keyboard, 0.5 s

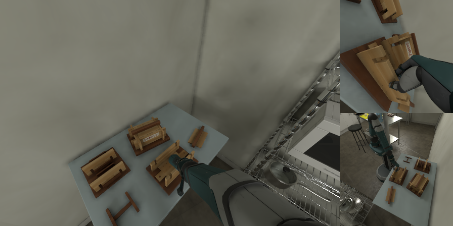R 53 654 329, 33 91 27, -72 5 70, 7, tips 15 35 125, 22 57 126, 4 56 125. Base. Head 65 41. Camera 1609, 0 66 75, 100 0 0

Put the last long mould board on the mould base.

> a1 f5 s1 x7
